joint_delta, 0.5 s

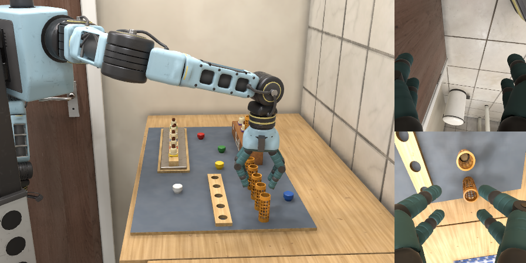R joints 84 109 -100 83 94 -74 28, 256 -660 1016, 0 1 -100, 58 -82 -1, 44, tips 19 -30 131, 19 30 131, -19 31 131, -19 -30 131. L joints 23 31 -128 63 -156 38 -31, 73 337 586, -11 29 -95, -68 -72 -14, 112, tips 19 66 131, 19 -66 131, -19 -66 131, -19 66 131. Torso joints 827. Base. Camera -516 -1171 1463, 69 64 -34, 68 -74 0

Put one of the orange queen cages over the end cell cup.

R496475470412527527432501t500500500i500500500m500499500r500500500 L500500500500500499500500 B500500500
